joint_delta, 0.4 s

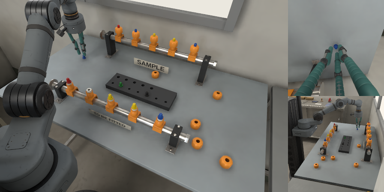R joints -32 7 53 47 -26 90 -37, 654 303 48, 7 4 -100, -58 81 -1, 23. Torso joints 676. Base. Camera -3 -379 600, 64 30 -71, 43 -90 1

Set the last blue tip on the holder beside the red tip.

R489513506542525434522486 B500500500
